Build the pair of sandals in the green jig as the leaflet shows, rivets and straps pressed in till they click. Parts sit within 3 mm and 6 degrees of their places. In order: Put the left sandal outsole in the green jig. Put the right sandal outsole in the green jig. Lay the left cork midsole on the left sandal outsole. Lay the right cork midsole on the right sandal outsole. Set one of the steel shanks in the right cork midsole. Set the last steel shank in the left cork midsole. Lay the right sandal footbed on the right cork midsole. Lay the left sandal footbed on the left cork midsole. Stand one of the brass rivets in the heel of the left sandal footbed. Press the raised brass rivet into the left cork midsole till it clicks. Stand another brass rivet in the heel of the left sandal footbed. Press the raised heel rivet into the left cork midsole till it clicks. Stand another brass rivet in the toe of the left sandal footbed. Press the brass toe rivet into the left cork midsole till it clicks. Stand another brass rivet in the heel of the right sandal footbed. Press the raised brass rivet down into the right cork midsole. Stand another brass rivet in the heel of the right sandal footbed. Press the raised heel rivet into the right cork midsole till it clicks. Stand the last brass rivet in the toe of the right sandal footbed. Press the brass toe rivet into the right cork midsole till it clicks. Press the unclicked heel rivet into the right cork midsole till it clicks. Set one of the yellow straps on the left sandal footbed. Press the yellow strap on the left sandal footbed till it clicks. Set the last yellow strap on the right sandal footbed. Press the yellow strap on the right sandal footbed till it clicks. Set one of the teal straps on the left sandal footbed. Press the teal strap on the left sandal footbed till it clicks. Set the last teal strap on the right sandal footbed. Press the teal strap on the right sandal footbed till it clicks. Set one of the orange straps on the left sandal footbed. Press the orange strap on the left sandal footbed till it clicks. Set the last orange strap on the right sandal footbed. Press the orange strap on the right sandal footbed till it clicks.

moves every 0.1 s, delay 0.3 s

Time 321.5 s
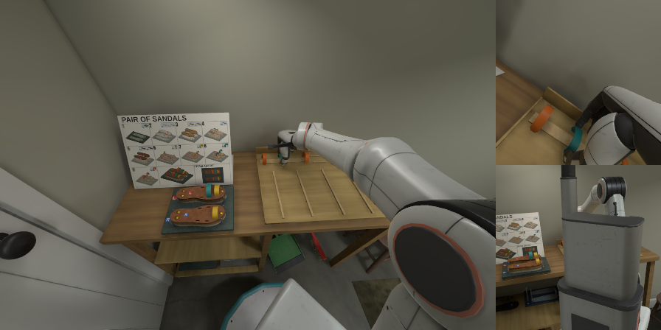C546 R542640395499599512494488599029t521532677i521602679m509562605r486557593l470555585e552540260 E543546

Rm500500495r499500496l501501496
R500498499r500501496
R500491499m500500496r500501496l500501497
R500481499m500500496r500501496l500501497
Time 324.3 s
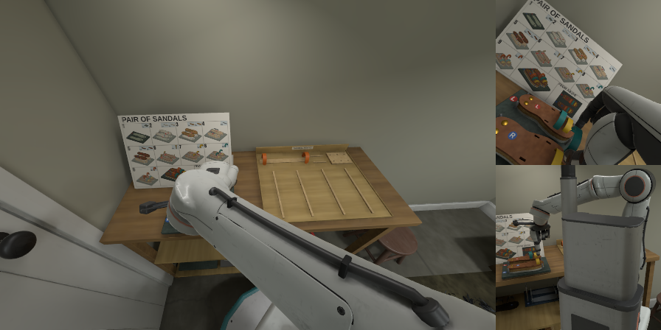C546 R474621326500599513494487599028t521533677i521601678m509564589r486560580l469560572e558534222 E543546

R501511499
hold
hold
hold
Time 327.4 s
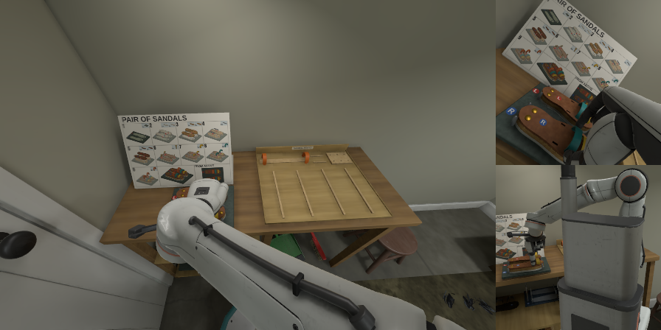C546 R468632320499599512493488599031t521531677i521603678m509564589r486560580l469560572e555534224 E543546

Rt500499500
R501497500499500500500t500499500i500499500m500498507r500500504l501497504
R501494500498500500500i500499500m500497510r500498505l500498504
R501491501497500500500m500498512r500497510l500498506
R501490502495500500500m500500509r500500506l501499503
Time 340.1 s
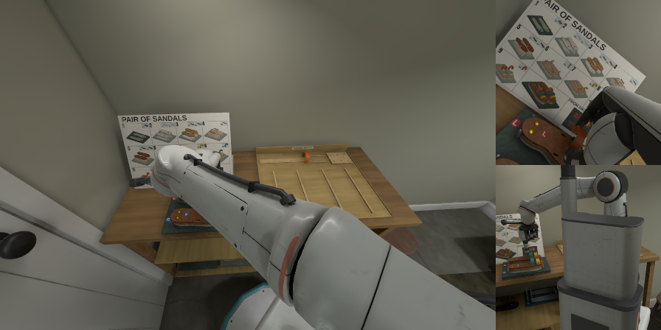C546 R460625343500600510492490599026t522534676i521598678m509564589r486560579l469559572e542535236 E543546

hold
hold
hold
R501500500
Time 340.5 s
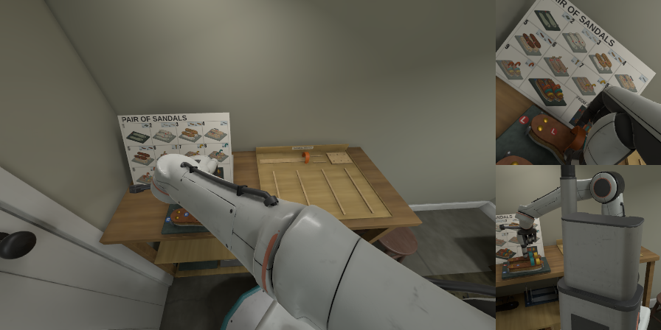C546 R458629342499600509491491599026t522534676i521598678m509564589r486560579l469559572e539535238 E543546

hold
R501500500
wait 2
R501501500
R501502501
R501503501
R501503500
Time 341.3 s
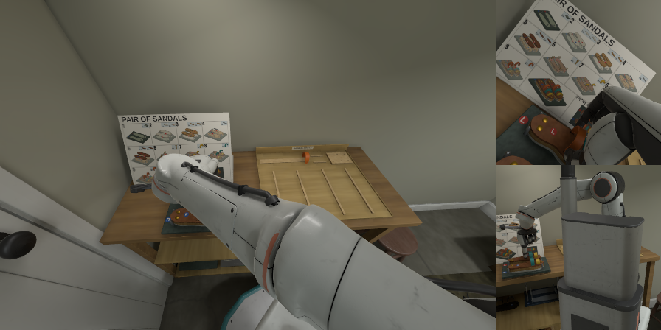C546 R458630342499600509491491599026t522534676i521598678m509564589r486560579l469559572e539536238 E543546

R501504500
R501503500t500521495r500501500
hold
hold
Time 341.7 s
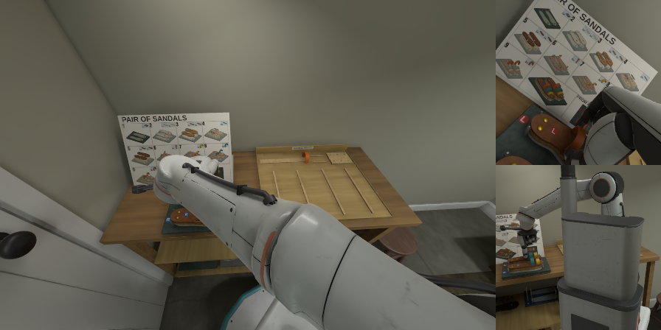C546 R458631343499600509491491599026t522534676i521598678m509564589r486560579l469559572e539536239 E543546

R501500500t500516497i502485497
Rt500505499i501495499
Rt500499500i500501500
Rt500499500i500501500
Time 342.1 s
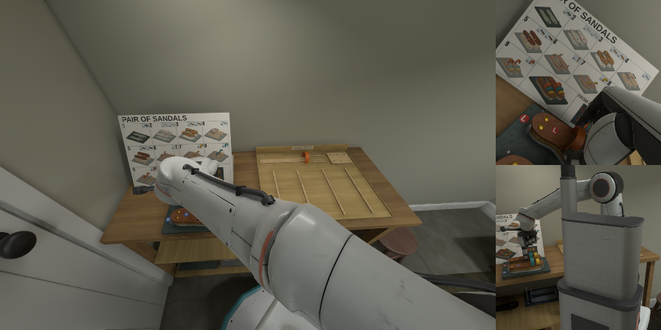C546 R458632343499600509491491599026t521534676i521598678m509564589r486561580l469559572e539536239 E543546

Rt500498500i500502500
Rt500498500i500502500
Rt500498500i500502500
hold
Rm500500501r500499501l500500501
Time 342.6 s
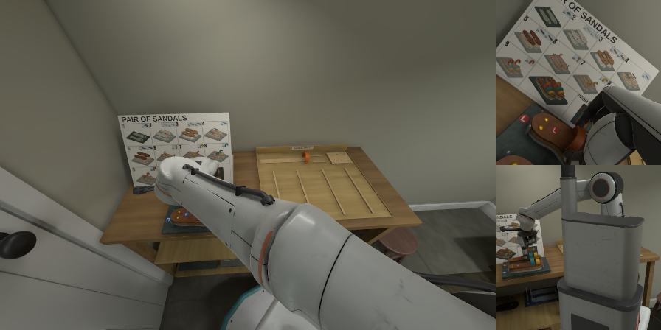C546 R458632343499600509491491599030t522531677i521601678m509564589r486561580l469559572e539536239 E543546

R501495499m500499507r500500504l500499502
R501492500499500500500i500501500m500497511r500499506l501497507
R501489500498500500500m500498511r500498505l501498505
R501488500497500500500m500500508r500497508l501498507
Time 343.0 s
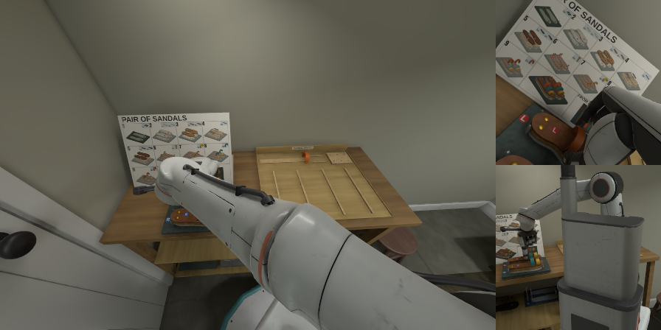C546 R458632343499600509491491599032t522530677i521602678m509564590r486560580l468559573e539536239 E543546

R501487501497500500500m500500503l501499506
R501487501497500499500m500500503r500499507
R501488500497500499500m500500503r500500503
R501489500498500500500r500500502l501500501
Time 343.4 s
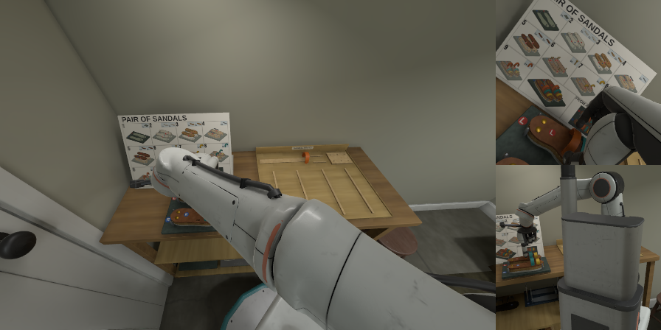C546 R458628343499600506491494599031t521530677i521603678m509562602r486558588l469556580e539536239 E543546

R502493500
Rl500500501
hold
hold
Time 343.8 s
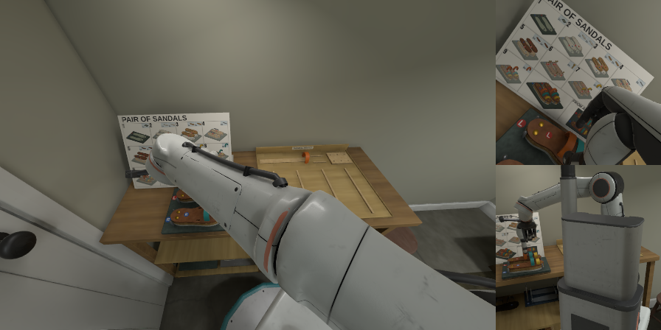C546 R458623343500600502491498600031t521530677i521604678m509562605r486557593l470556584e539536239 E543546

Rt500506500i500494500
Rt500511500i500489500
Rt500512500i501488500
Rt500511500i501487500
Rt500510500i501488500
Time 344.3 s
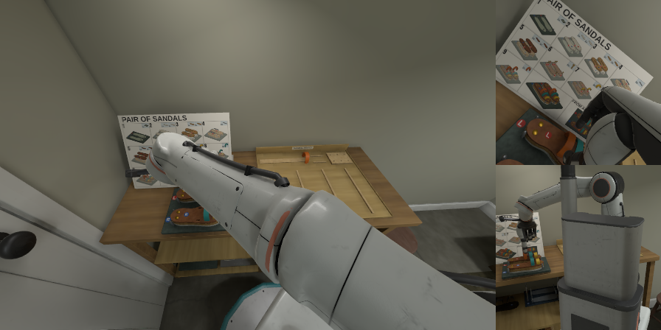C546 R459623343500600502491498600027t522533677i521601678m509562605r486557593l469556585e539536239 E543546

Rt500503499i500496499
Rt502518495i503482494m500500497r500500497l501500497
Rt499502500i500498500m499500500r500500501l501500500
Rt499500501r500500501
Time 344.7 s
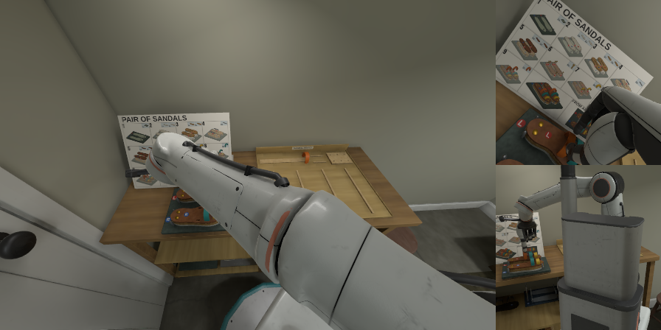C546 R459623343500600502491498600005t522547677i522584678m509562605r486557593l469556585e539536239 E543546

Rt499494502i499507502m500500502
Rt502517494i503483493m500500498r500500498l500500498
Rt500501500i500501500m501500500r499500500l500499500
Rt501508498i501494499m500500498r500500499l500500499
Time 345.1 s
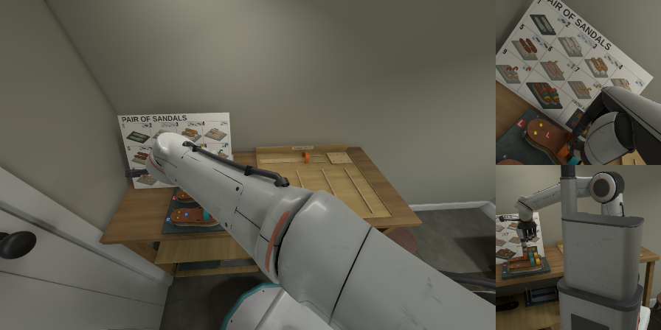C546 R459623343500600502491498600000t521551676i523581678m508562605r486557594l470556584e539536239 E543546

Rt501509497i501493498m500500495r500500496l501501496
Rt501511496i502489496m500500495l501501496
Rt499493502i498507502m500500503r500500502l500500502
Ri498508503m500500503r500500503l500500503
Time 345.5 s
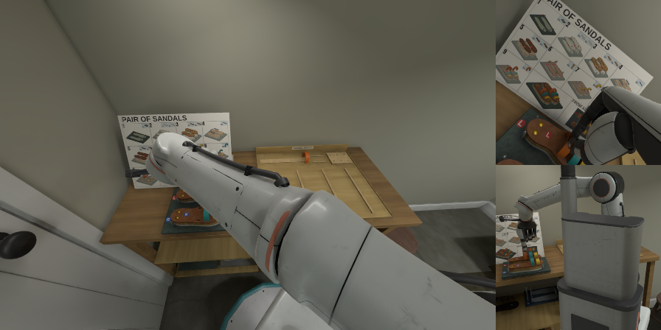C546 R459623343500600502491498600000t522558674i524575676m509562603r486557592l470556583e539536239 E543546

Rm500500503l500500503
Rm500500502r500500502l500500501
hold
hold
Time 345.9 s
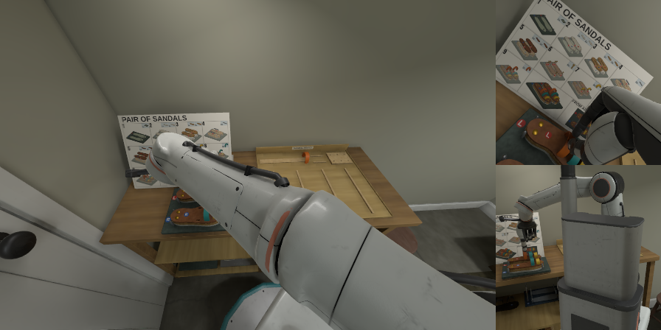C546 R459623343500600502491498600000t521552676i522582678m509562604r486557593l470556584e539536239 E543546

hold
R500500500
R500503500
R501506500
R502508499
R502510498
R501514498
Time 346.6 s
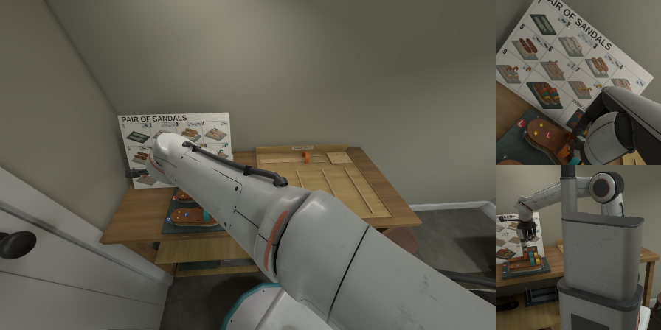C546 R458624343500600502491498600000t521551676i522583679m509562606r486557594l470556584e539536239 E543546

R502517498t500499501i500500499
R502521498
R502521499i500499499
R503521499t501500500i500498499
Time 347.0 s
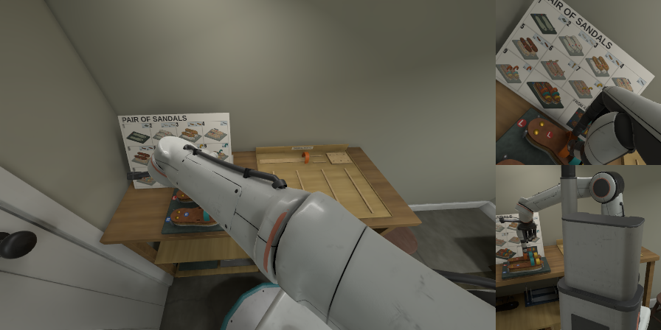C546 R458625343499600503491497600000t521551676i522583679m509562606r486557594l470556584e539536240 E543546

R503516500t501504499i501493498m500500497r500500498l501500499
R502506500m500500496r500501497l501500498
R502498501m500500496r500501496l501500497
R502494500
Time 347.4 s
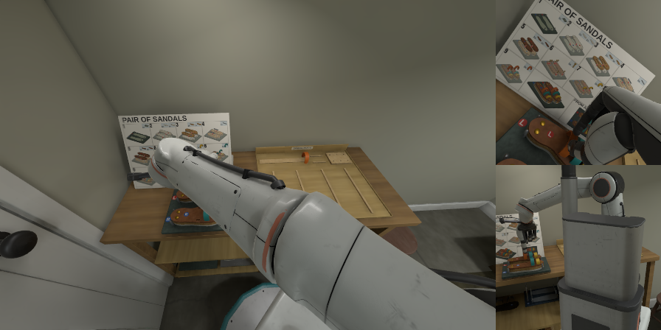C546 R458625343499600503491497600000t521552676i522584678m509562606r486557594l470556584e538536240 E543546

R501493500t501504499
R501495500m500500499
Rt500502500i500499500m500500498r499500499l500500499
Rt500503499i500498499r499500498l500501499
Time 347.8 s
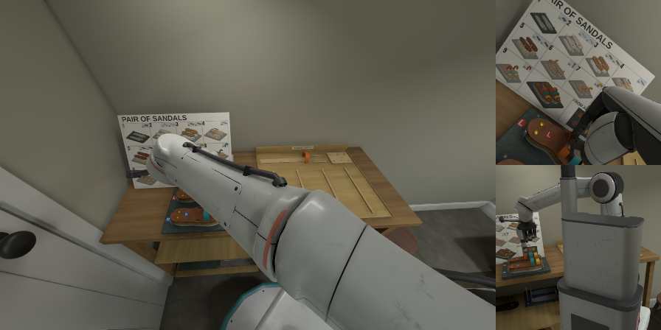C546 R458624343500600502491498600000t521554675i523578676m509562602r486558590l470556582e539536239 E543546

R501499499t500504499i500497499m500500498l500501498
Rt499494502i499506502m500499505r500500503l500500503
R502498500t499490502i498510502r500499504l500500502
R506495502t500485502i498515502r500500503l500500502
R513492505t500483501i498516501m499501502r500500502l501500502
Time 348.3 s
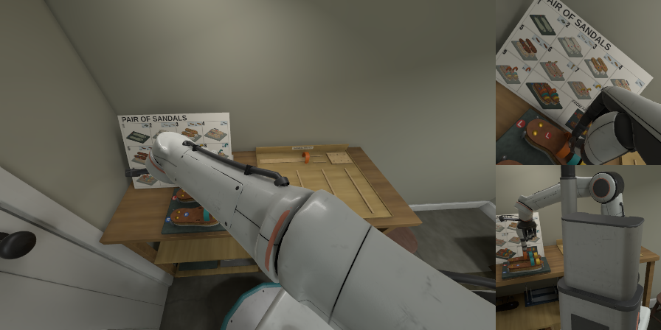C546 R458623343500600502491498600000t522557675i524576676m509562600r486558589l470557580e539536239 E543546

R521493509t500482500i499518500r500500502
R529496513t500485500i500514500
R537499516i500509500l500499501
R543499519501500500500t500496500
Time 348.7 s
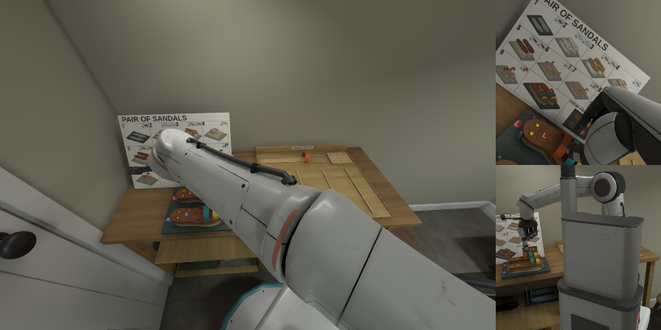C546 R461621344500600502491498600012t521543677i522590678m509562605r486557592l469556583e541535238 E543546

R546499521
R548499521502501500500
R549499521
R549500521
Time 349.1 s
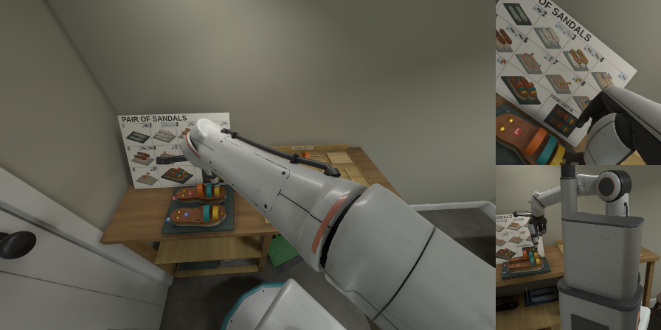C546 R476620351500600502491498600034t521528677i522604678m508562606r486557594l469555585e545535236 E543546

R548499522502501499500
R549499521
R549499521
R548499521502500499500
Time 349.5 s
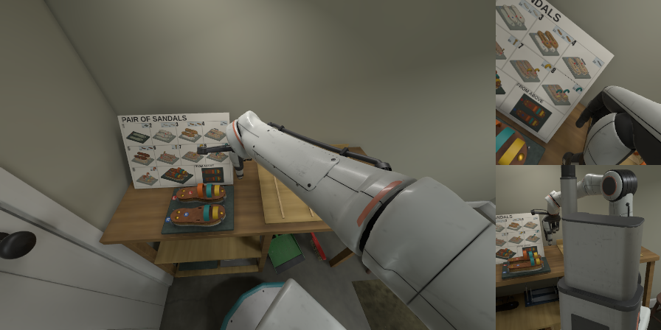C546 R496620361499600503491497600034t521528677i522605678m508562606r486557594l469555585e548534235 E543546

R548499521
R549500521502501500500
R549500521502501500500
R548499521502501499500
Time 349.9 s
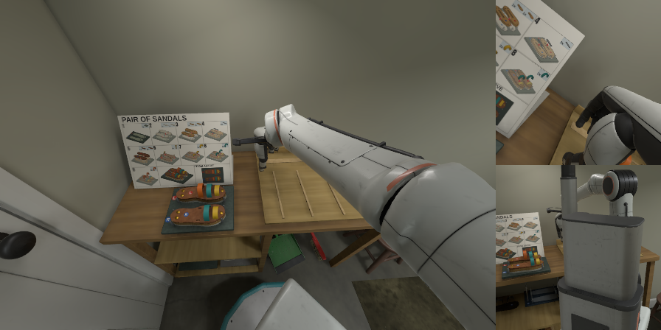C546 R517620371499600505492495600034t521528677i522605678m508562606r486557594l469555585e550534237 E543546

R548499521
R548499520
R548499520502501499500
R547500520
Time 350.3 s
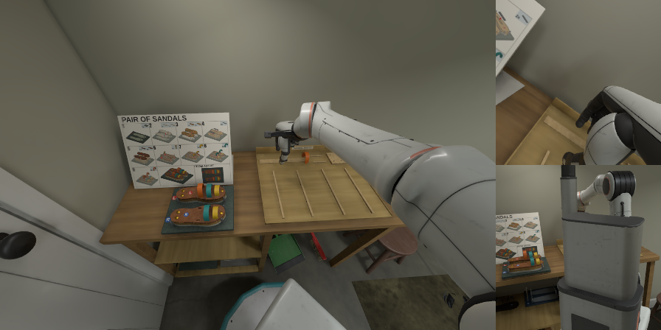C546 R541620382499600507492493599034t521528677i522605678m508562606r486557594l469555585e552536245 E543546

R545503520
R541507518502500500500
R530515512
R517521506
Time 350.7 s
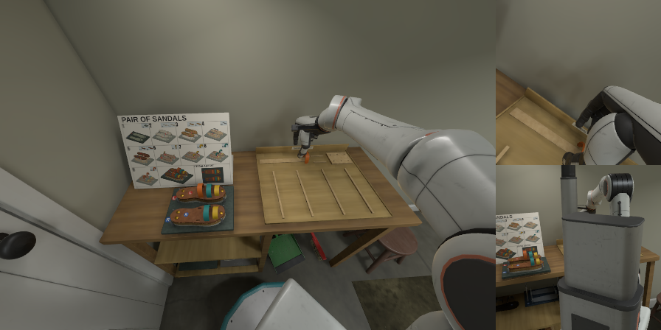C546 R559620391499600508493492599034t521528677i522605678m508562606r486557594l469555585e555538252 E543546

R507522502
R501518499
R499509498
hold
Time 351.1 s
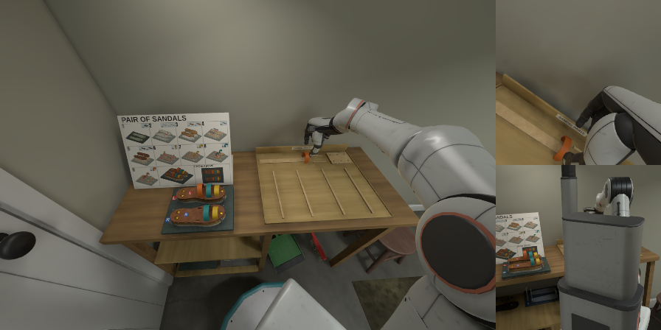C546 R572627397499600509493491599034t521528677i522605678m508562606r486557594l469555585e559541260 E543546

hold
R500499499
hold
hold
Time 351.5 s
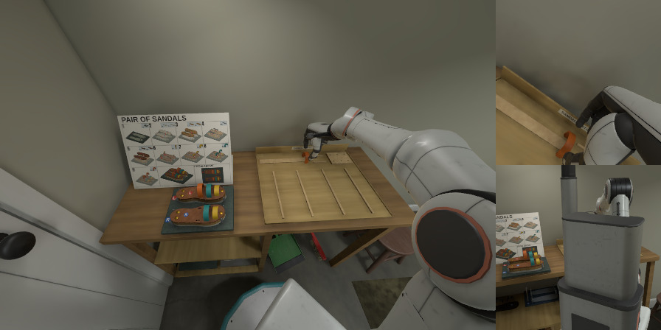C546 R573632397499600509493491599034t521528677i522605678m508562606r486557594l469555585e560542261 E543546

R499499498
hold
R499498498
hold
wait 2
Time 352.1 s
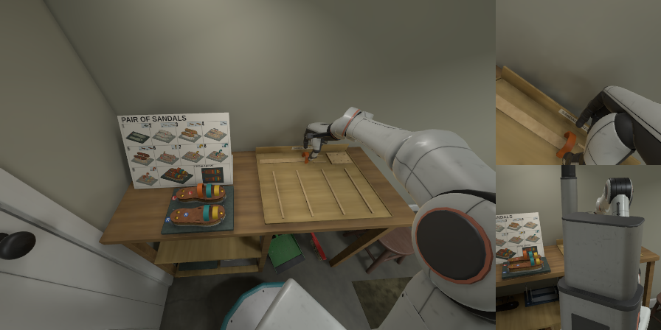C546 R572632397499600509493491599034t521528677i522605678m508562606r486557594l469555585e560541261 E543546

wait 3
R500500499
R500505499499501500500
R499510499499502500500
R499514499
R500515499
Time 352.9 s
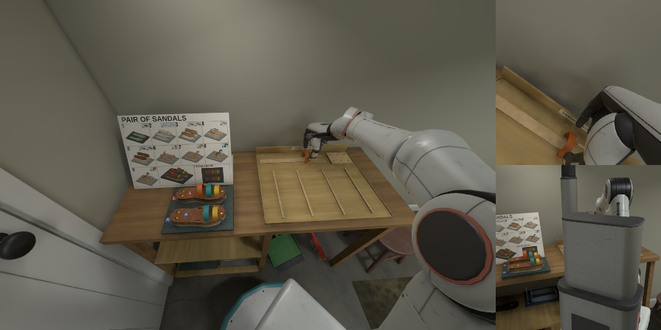C546 R572632397499600509493491599034t521528677i522605678m508562606r486557594l469555585e560541261 E543546

R500512499
R500508499
R500504499
hold
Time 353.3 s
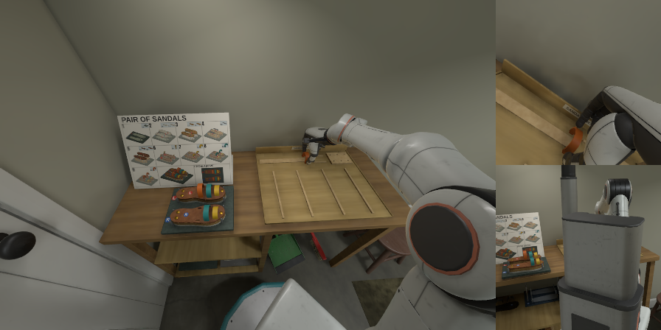C546 R572639397499600508495492600034t521528677i522605678m508562606r486557594l469555585e560542263 E543546

hold
Rt500504500i500497500
Rt500510500i500492500
Rt500513500i500488500
Rt500512500i500488500
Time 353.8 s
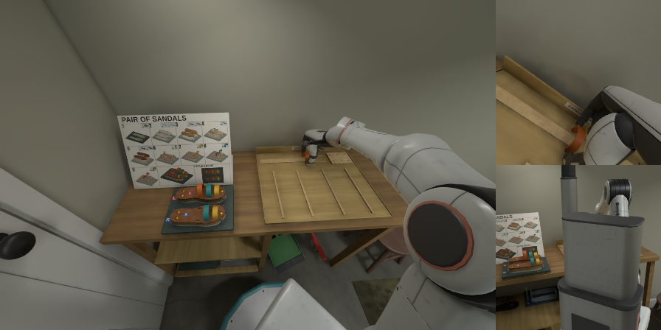C546 R572640397500600508495492600034t521528677i522605678m508562606r486557594l469555585e560543264 E543546

Rt500503499i500496499m500500499r500500499l501500499
Rt501511497i501489497m500500496r500501496l501501497
Rt502519494i503481494m500499495r500500496l501501496
Rt502521495m500500495r500500496l501501496
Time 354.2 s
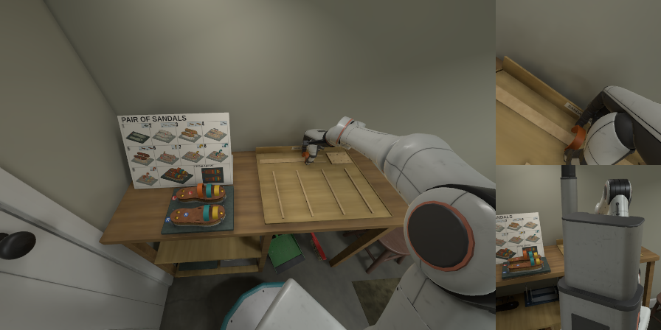C546 R572640397500600508495492600025t521534678i521600679m508562606r486557594l469555585e560543264 E543546

Rt502522495i502479495m500500495r500500496l501501496
Rm500500496r500500496
R500497498m500500496r500501496l500501497
R500490498m500500496r500501496l500501497
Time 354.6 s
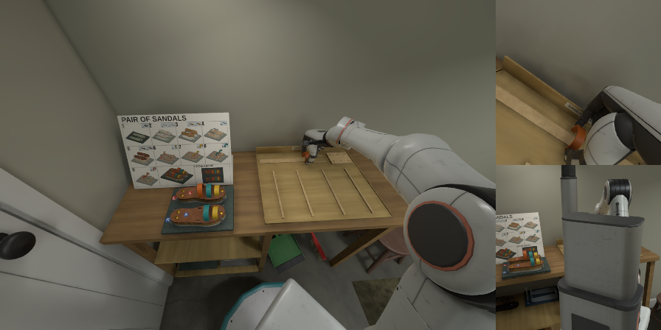C546 R572640397500600508495492600024t521535677i522599678m509562600r486557590l470556580e560543264 E543546

R500481499m500500496r500501496l500501497
R500472499m500500496r500501496l500501497
R499466498m500501496r500501496l500501497
R495460495
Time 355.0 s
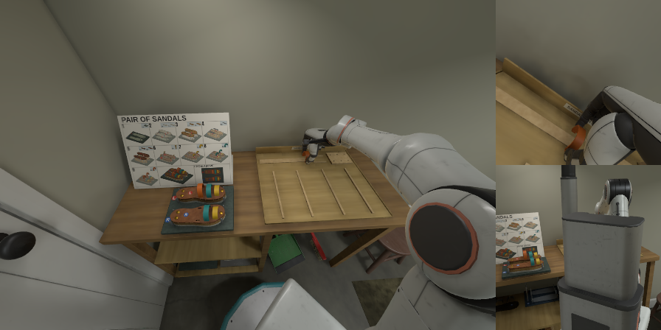C546 R572638397499600508495492600024t521535677i521599678m509562595r486558585l470558576e560542263 E543546

R487460490m500502498r499502498l500501498
R473473481
R461489473
R456498469
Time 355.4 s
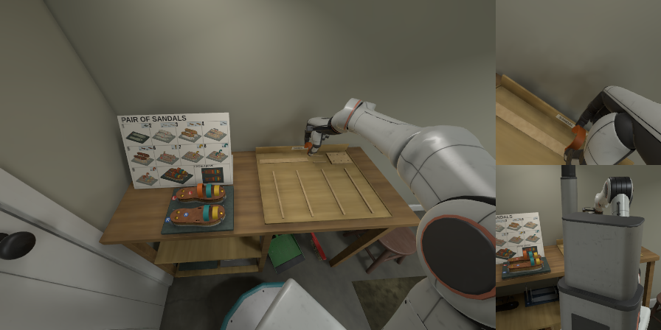C546 R569621395500600509495491599025t521535677i521599678m509563590r486559580l469559573e558540257 E543546

R455499468
R455499468
R456499469
R456499469
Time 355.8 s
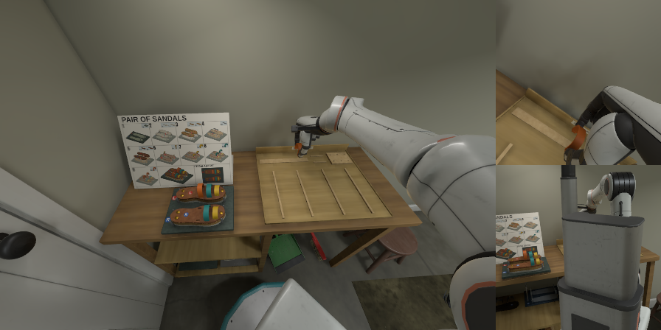C546 R554618384500600509495491599025t521535677i521599678m509564590r486560580l469560572e554536247 E543546

R455500469499499501500
R455500469
R455500469
R456500469
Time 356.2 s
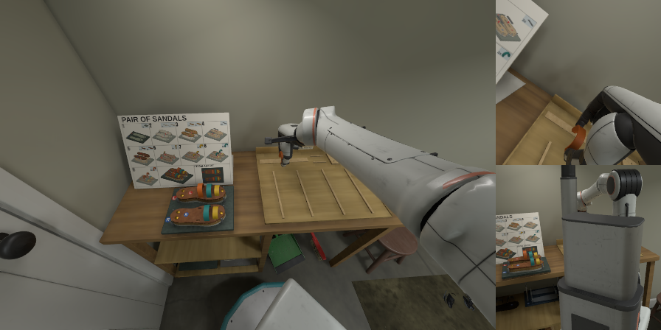C546 R535618371500600509495491599025t521535677i521599678m509564589r486560580l469560572e552534233 E543546

R455500469
R455499469t500522495m500500499r500502499
R455500469
R455500469
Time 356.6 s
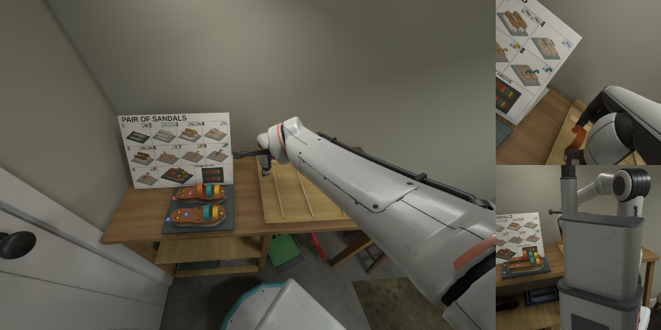C546 R515618357500600509495491599025t521535677i521599678m509564590r486560580l469560572e553534224 E543546

R456500469498499501500
R455500469
R455500469
R456500469
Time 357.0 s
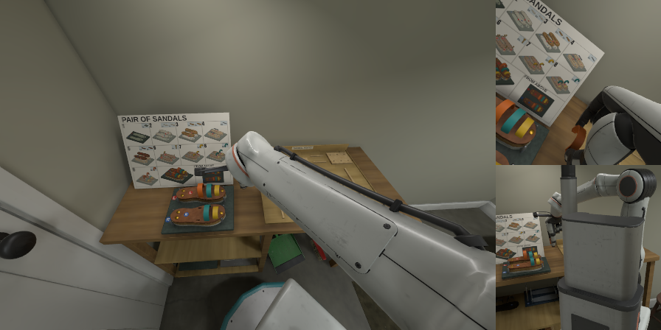C546 R493618342500600509494491599025t520535677i521599678m509564589r486561579l469560572e557534220 E543546

R456501469499499501500
R456503470
R460507473
R471515480
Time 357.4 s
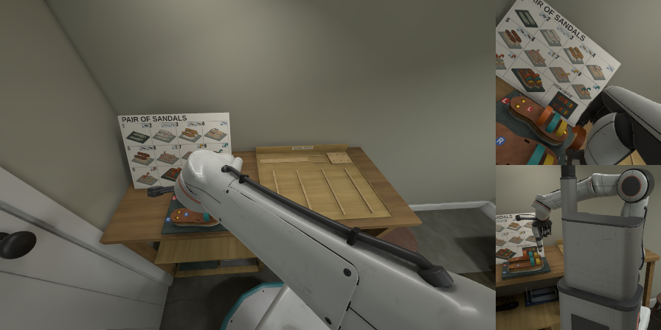C546 R476618330500600509494491599025t520535677i521599678m509564589r486561579l469560572e557534222 E543546

R482523487t503521495
R493524495
R499519499
R502510500
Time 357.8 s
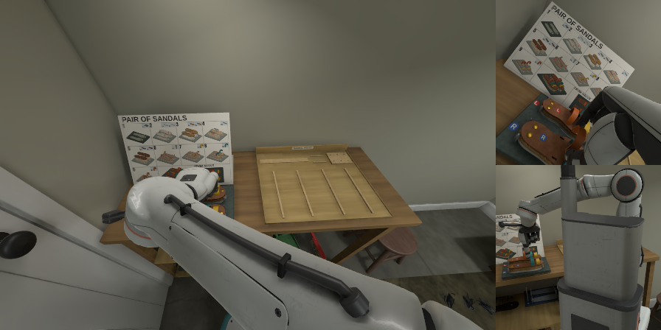C546 R461623320500600510494490599025t520535677i521599678m509564589r486561579l469560572e552534226 E543546

R501503500
hold
hold
hold
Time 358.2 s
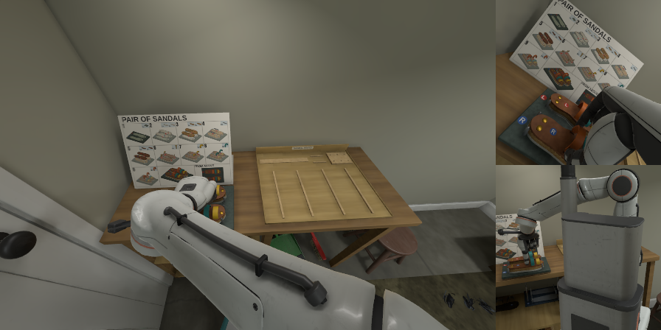C546 R460630319500600509493491599025t521535677i521599678m509564589r486561579l469560572e550534228 E543546

hold
R502499500
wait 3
R501502500
R501503500500499500500
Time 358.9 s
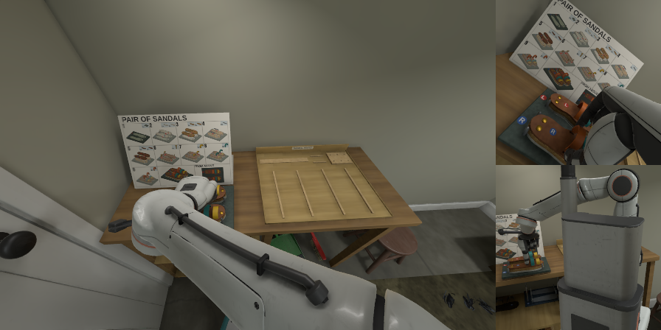C546 R460630320500600509494491599025t521535677i521599678m509564589r486561579l469560572e550534228 E543546

R501504500
R500504500
R500504500
R501503499
hold
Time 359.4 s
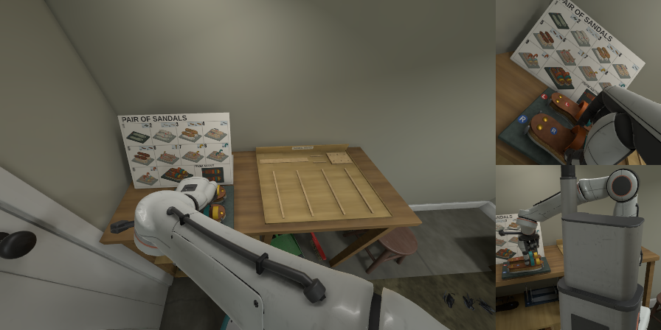C546 R460631320500600508493492599025t521535677i521599678m509564589r486561579l469560572e549534228 E543546

R501500500
R501500500
hold
Rt501516496i503484496
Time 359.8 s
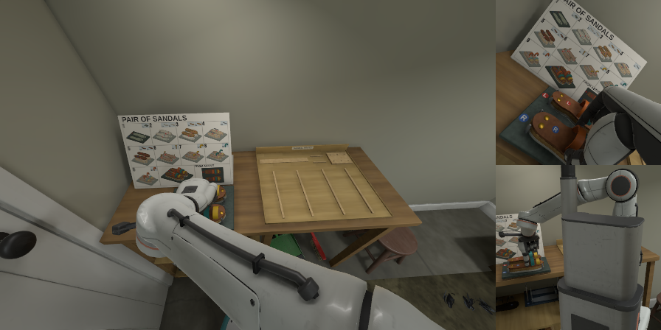C546 R460632320500600508493492599026t521535677i521599678m509564589r486561579l469560572e549534229 E543546

Rt500505499i501494499
Rt500499500i500501500
Rt500499500
Rt500498500i500502500
Rt500498500i500502500
Rt500498500i500502500
hold
Ri500499500m500498506r500498505l501498505
R501495500i500499500m500497510l500499505
R501491500499500500500m500497511r500497510l501497508
R501489500497500500500m500500509r500499506l500499505
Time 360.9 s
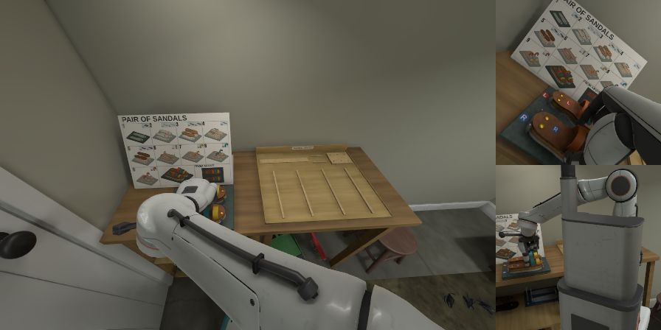C546 R460633320500600508493492599031t521531677i521603678m509564589r486561579l469560572e549534229 E543546

R501488501497500500500m500500503r500500505l500500504
R501487501497500500500m500500503r500500503l500500502
R501487501497500500500m500500503r500500503l501500502
R501488501498500500500
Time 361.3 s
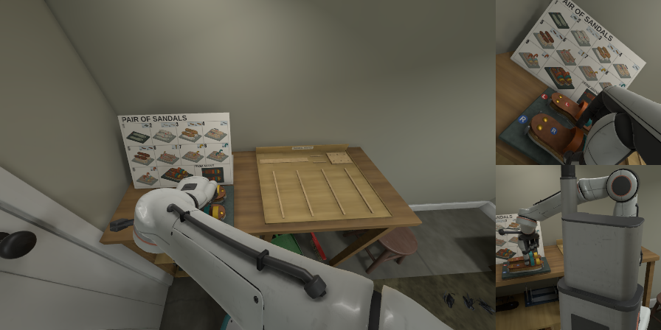C546 R460630320500600506493494600029t521531677i521602678m509561600r486558588l469557580e549534228 E543546

R502490501498500500500r500499502l501499502
R501493500m500501502
Rr500499502
Rl500499501
